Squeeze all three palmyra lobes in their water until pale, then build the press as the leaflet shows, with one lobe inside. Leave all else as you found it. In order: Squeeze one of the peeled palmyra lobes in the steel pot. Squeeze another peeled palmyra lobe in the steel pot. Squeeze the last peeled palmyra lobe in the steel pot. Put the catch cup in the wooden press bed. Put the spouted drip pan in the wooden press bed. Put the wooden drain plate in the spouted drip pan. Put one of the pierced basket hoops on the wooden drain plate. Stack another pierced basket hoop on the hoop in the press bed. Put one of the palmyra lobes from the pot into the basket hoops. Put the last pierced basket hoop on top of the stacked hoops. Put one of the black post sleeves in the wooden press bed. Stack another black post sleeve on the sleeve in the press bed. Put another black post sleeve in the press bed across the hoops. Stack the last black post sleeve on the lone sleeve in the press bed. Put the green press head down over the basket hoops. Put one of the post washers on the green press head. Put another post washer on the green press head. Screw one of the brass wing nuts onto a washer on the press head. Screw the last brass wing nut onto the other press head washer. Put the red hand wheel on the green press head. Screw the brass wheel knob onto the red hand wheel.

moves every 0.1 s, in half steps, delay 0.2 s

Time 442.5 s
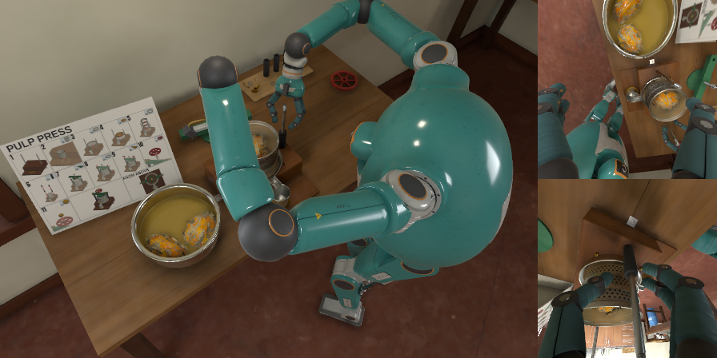C556 R528730457488592463591496459040t500471645i512528646m488528646e591679529 L489682386500600500464500593126t500588637i512413639m488413639e511641316

hold
R498500501
hold
R499500505t500496500i500504500m500504500
R497508527502508499500
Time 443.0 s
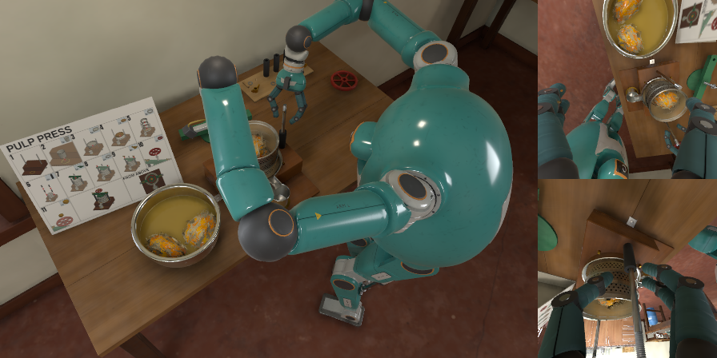C556 R528727457488592463591496459040t500471645i512528646m488528646e591678529 L489682386500600500464500593126t500588637i512413639m488413639e511641316

R494518554503518501500t500496500
R490526584503526501500
R488532604503532501500e556494521
R487536614504534502500
R486534616504536502500
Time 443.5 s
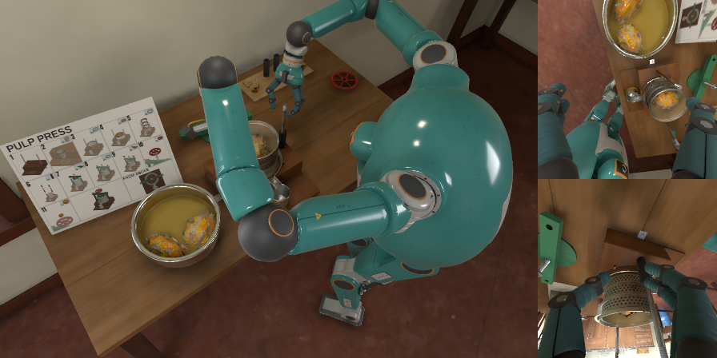C556 R526733474481593467583497444048t500467645i512532646m488532646e601677533 L489682386500600500464500593126t500588637i512413639m488413639e511641316

R487532618504538502500
R487526618504538502500
R485522619502536503500
R485516619499536505500
R485510619498536508500e523494503
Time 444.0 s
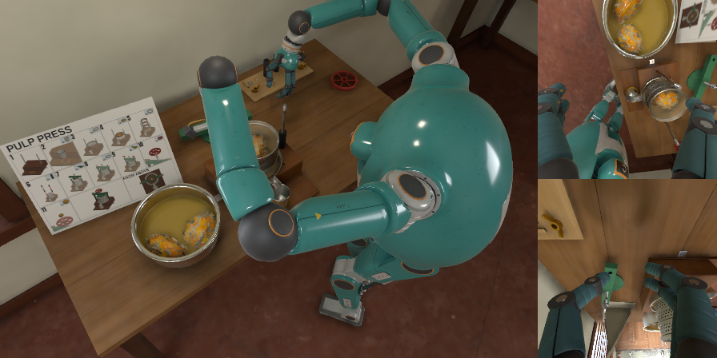C556 R521740506470593478559500419048t500467645i512532646m488532646e612678535 L489682386500600500464500593126t500588637i512413639m488413639e511641316

R486504621498536508500
R485498619498536508500
R486500616498536508500
R485496607498534508500
R488496592499528505500
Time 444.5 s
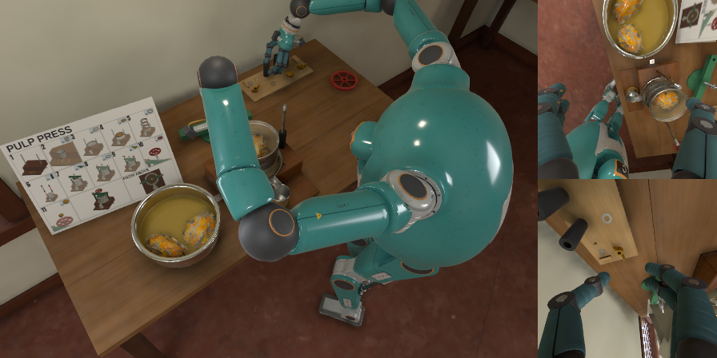C556 R517741539457589487529500404048t500467645i512532646m488532646e615678536 L489682386500600500464500593126t500588637i512413639m488413639e511641316

R491498569499522505500
R495498547499516503500
R498500524501508502500
hold
hold
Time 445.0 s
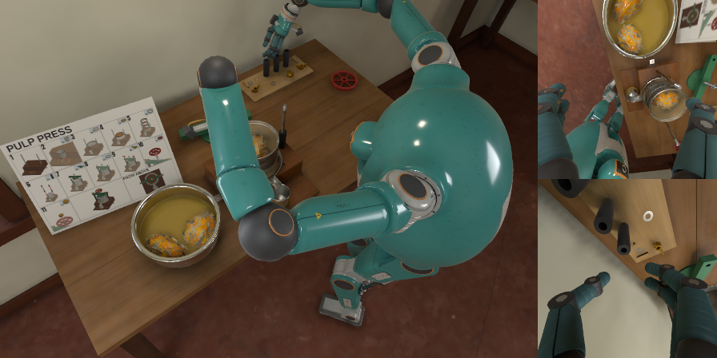C556 R514741555452588494512500401048t500467645i512532646m488532646e613680536 L489682386500600500464500593126t500588637i512413639m488413639e511641316

R502504499500500500500t500501500m500499500
R504528500t500502500i500499500
R504554500t500506499i500496500m500495500e500516500
R504566500t500502500i500499500m500499500
R501560502500502500500t500507499i500495499m500495499
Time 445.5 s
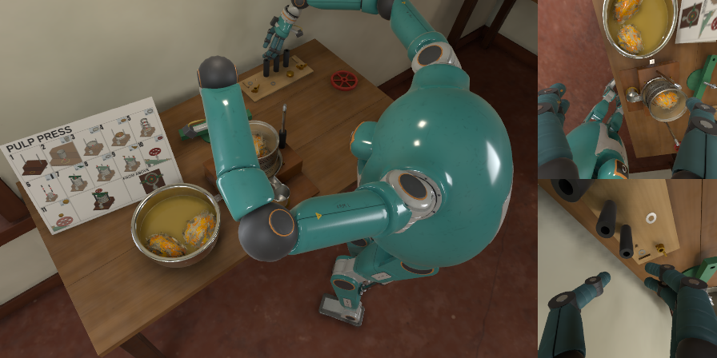C556 R515747555452588494512500401045t500469645i512531646m488531647e613682535 L489682386500600500464500593126t500588637i512413639m488413639e511641316

R501548502t500499500i500499500m500499500
R502538499
R501520502t500497501m500501501
hold
hold
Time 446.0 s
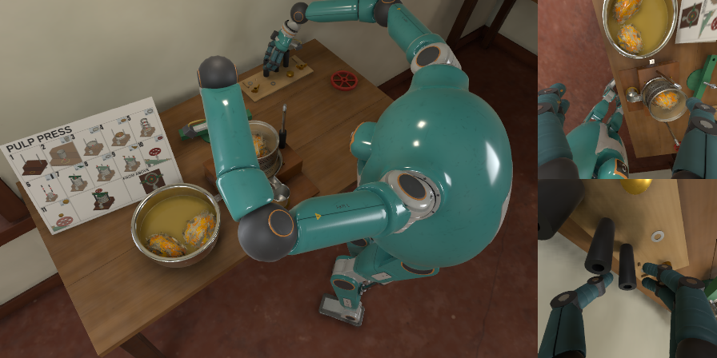C556 R515758556452588495511500401041t500471645i512529646m488528646e612688535 L489682386500600500464500593126t500588637i512413639m488413639e511641316

hold
Rt500505500i500496501m500494500
hold
Rt500506500i500495500m500494500
Rt500505500i500494500m500494500
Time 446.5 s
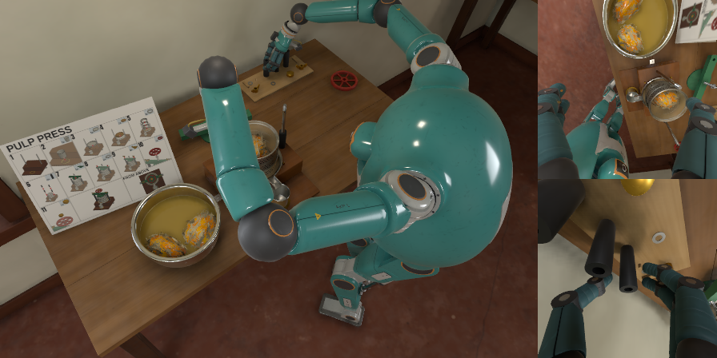C556 R515758556452588495511500401036t500473646i512527647m488525647e612688535 L489682386500600500464500593126t500588637i512413639m488413639e511641316

Rt500505500i500494500m500494500
Rt500505500i500494500m500494500
Rt500505500i500494500m500494500
Rt500505500i500494500m500494500
Rt500505500i500494500m500494500
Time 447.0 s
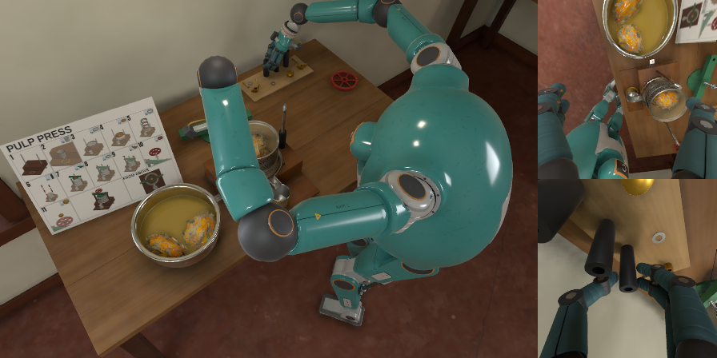C556 R515758556452588495511500401021t500480646i512519647m488517647e612688535 L489682386500600500464500593126t500588637i512413639m488413639e511641316

Rt500501500i500494500m500499500
Rt500505498i500496498m500496498
Rt500510496i500493497m500492497
Rt500513494i500492496m500491496
Rt500510496i500494497m500493497
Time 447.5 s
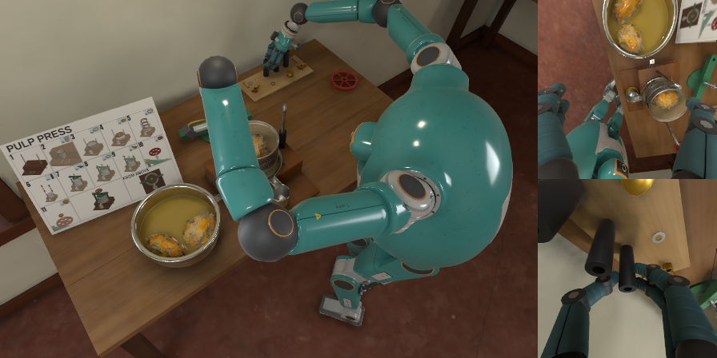C556 R515758556452588495511500401016t500482646i512516647m488514647e612688535 L489682386500600500464500593126t500588637i512413639m488413639e511641316

Rt500510496i500493497m500492497
hold
hold
R499472498t500510497i500492498m500491497
R499442498
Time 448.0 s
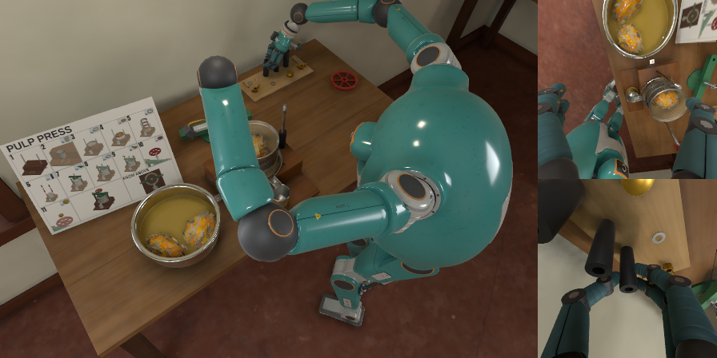C556 R515758556452588495511500401015t500483645i512515646m488514647e612688535 L489682386500600500464500593126t500588637i512413639m488413639e511641316

R496408498
R494388494500498500500t500511496i500492497
R488376491500492500500e496446500
R482378485499488498500m500490497e482450497
R478376482501486497500t500512495e471454494
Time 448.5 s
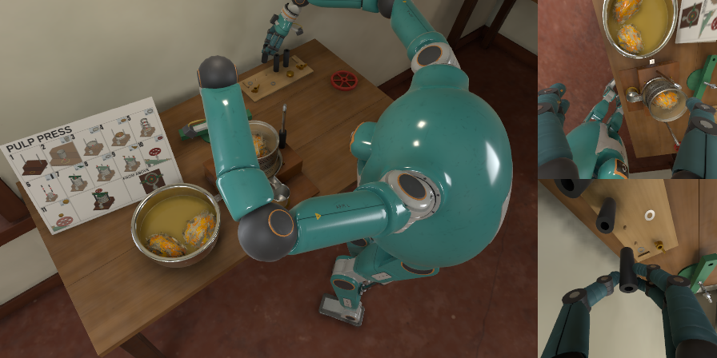C556 R514734554452588494513500401014t500483645i512515647m488514647e613677536 L489682386500600500464500593126t500588637i512413639m488413639e511641316

R477382481500486496500i500492497m500490496e462460490
R477376483501486497500e460458486
R477380481501486497500i500491497m500489496e449456483
R478382478501486497500t500513495e446454478
R479384471501484497500e443450473
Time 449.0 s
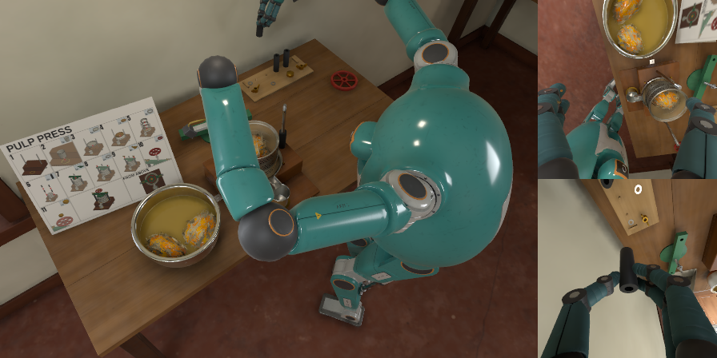C556 R508701550456589489526501403014t500484645i512515647m488514647e603665533 L489682386500600500464500593126t500588637i512413639m488413639e511641316

R484402444501478497500e458456475
R493428414501476497500
R504458394501476497500
R514484384501478497500
R521498380500476500500
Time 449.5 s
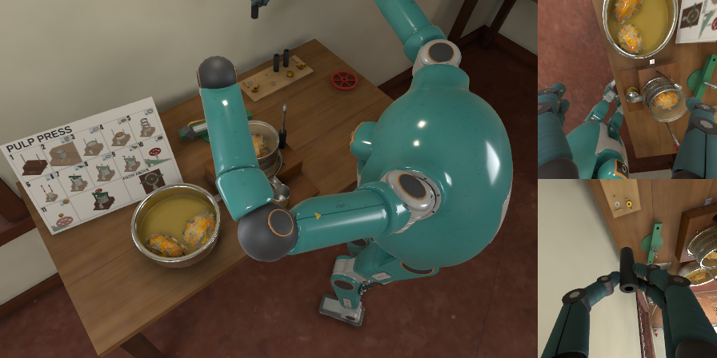C556 R505678532461590482544501410014t500484645i512515647m488514647e595656528 L489682386500600500464500593126t500588637i512413639m488413639e511641316

R526500379498470501500e516500507
R528500380497468502500e512498505
R531500381497468502500e506502503
R533498380497468502500e500502500
R534502382496470500500e492504498
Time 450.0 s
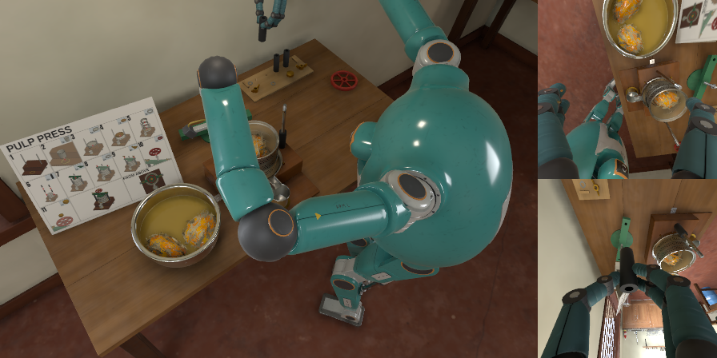C556 R513678499466590471566501424014t500484645i512515647m488514647e599656530 L489682386500600500464500593126t500588637i512413639m488413639e511641316

R532500383496470500500e485500495
R532502383496470500500
R532498383497470502500
R531502385497470502500
R527518406497474502500
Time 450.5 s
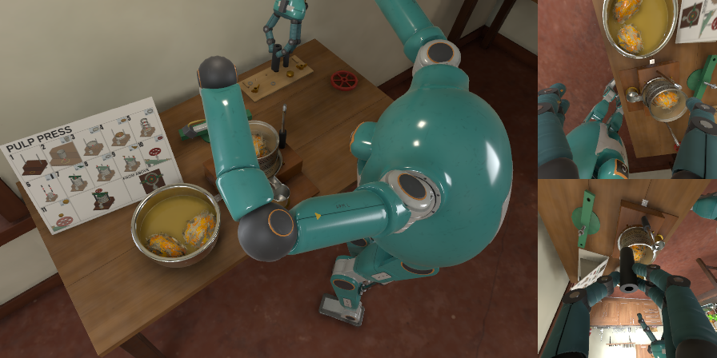C556 R522678467475589461584500446014t500484645i512515647m488514647e594657528 L489682386500600500464500593126t500588637i512413639m488413639e511641316

R519536432497480502500
R509546463498488501500
R504544486e502516503
R501528497
hold
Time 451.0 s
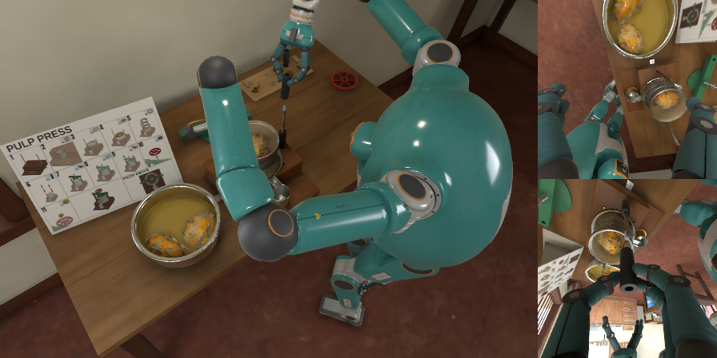C556 R527687451481588456591500459014t500484645i512515647m488514647e589661526 L489682386500600500464500593126t500588637i512413639m488413639e511641316

hold
hold
hold
hold
R501502502502500499500
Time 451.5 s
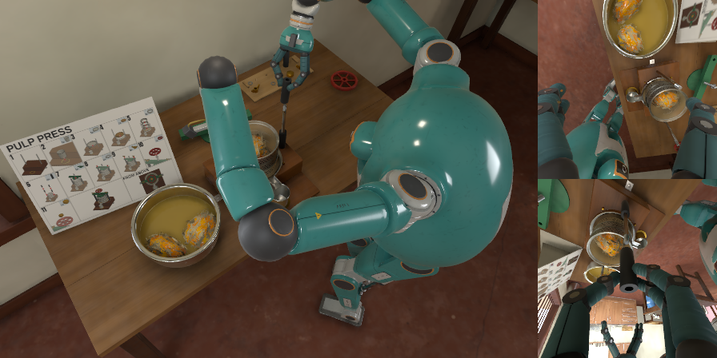C556 R527688451480588456591500459014t500484645i512515647m488514647e589661526 L489682386500600500464500593126t500588637i512413639m488413639e511641316

R499506503504500495500
R498510501506498494500
R497512499506498494500
R500512500506500494500
R500510500506500494500
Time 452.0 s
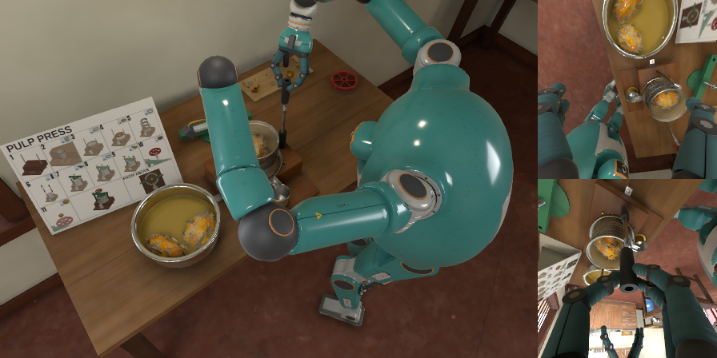C556 R527690451484590459592498460014t500484645i512515647m488514647e587661525 L489682386500600500464500593126t500588637i512413639m488413639e511641316

R500510500
R500510500502500499500
R500510500
R500510500
R500512500
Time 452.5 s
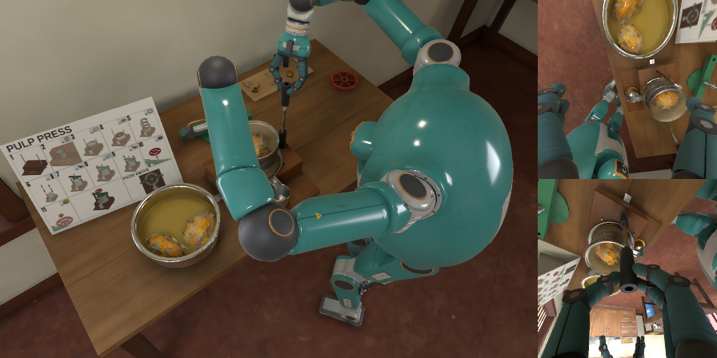C556 R527693451486591462591497460014t500484645i512515647m488514647e586662525 L489682386500600500464500593126t500588637i512413639m488413639e511641316

R500512500
R500508500
hold
hold
R500500500
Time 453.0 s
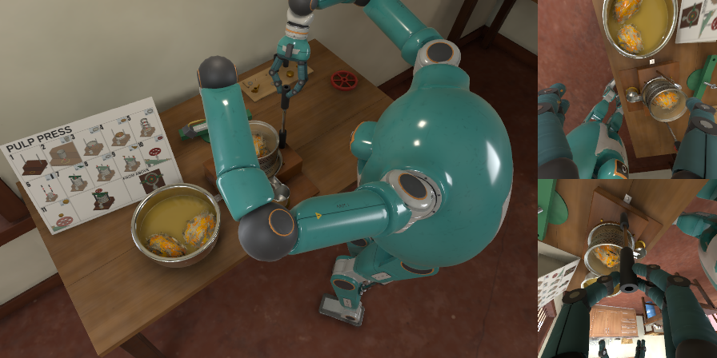C556 R527695451486591462592497460014t500484645i512515647m488514647e586663525 L489682386500600500464500593126t500588637i512413639m488413639e511641316

hold
R500512500
R500532500
R500554500
R498568501e507528508
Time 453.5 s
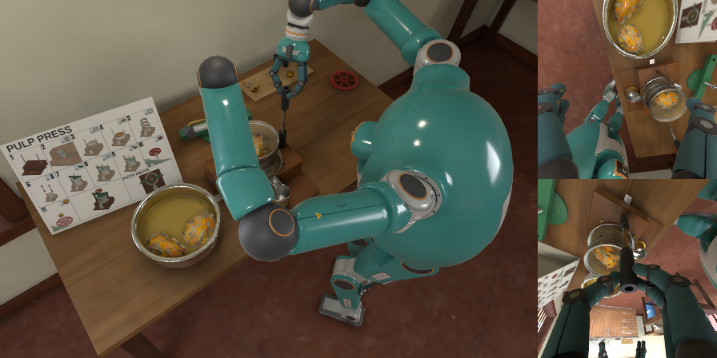C556 R527699451486591462592497460014t500484645i512515647m488514647e586664525 L489682386500600500464500593126t500588637i512413639m488413639e511641316

R498574501e507528508
R498572501
R499562503
R499546503
R499534503
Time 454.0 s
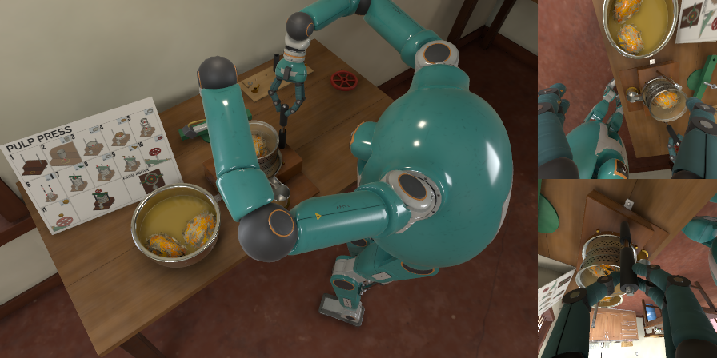C556 R527717451486591461592497460014t500484645i512515647m488515647e587673527 L489682386500600500464500593126t500588637i512413639m488413639e511641316

R499528503
R499520503
hold
Rt500512495m500488495
R499502503502502499500
